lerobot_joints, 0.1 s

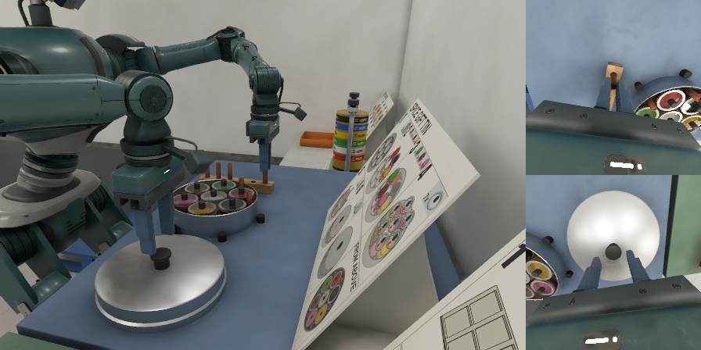R joints 97 58 -98 115 -87 88 -124, 407 -244 91, -1 0 -100, 1 -100 0, 45. L joints 105 36 -113 99 100 -75 59, 471 158 71, 1 0 -100, -1 -100 0, 10. Torso joints 377. Base. Camera 676 -642 365, -24 90 -36, 97 26 0
{"right_j1.pos": 97.3, "right_j2.pos": 58.5, "right_j3.pos": -97.6, "right_j4.pos": 115.5, "right_j5.pos": -86.7, "right_j6.pos": 87.5, "right_j7.pos": -123.9, "right_grip.pos": 41, "left_j1.pos": 105.4, "left_j2.pos": 36.1, "left_j3.pos": -112.9, "left_j4.pos": 99.3, "left_j5.pos": 100.1, "left_j6.pos": -74.7, "left_j7.pos": 58.7, "left_grip.pos": 10, "t1.pos": 377.4, "forward.pos": 0.0, "left.pos": 0.0, "turn_left.pos": 0.0}

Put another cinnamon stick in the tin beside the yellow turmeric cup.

{"right_j1.pos": 97.3, "right_j2.pos": 58.5, "right_j3.pos": -97.6, "right_j4.pos": 115.5, "right_j5.pos": -86.7, "right_j6.pos": 87.5, "right_j7.pos": -123.9, "right_grip.pos": 41, "left_j1.pos": 107.6, "left_j2.pos": 36.1, "left_j3.pos": -111.0, "left_j4.pos": 99.3, "left_j5.pos": 102.2, "left_j6.pos": -77.6, "left_j7.pos": 58.6, "left_grip.pos": 0, "t1.pos": 377.5, "forward.pos": 0.1, "left.pos": 0.0, "turn_left.pos": 0.0}
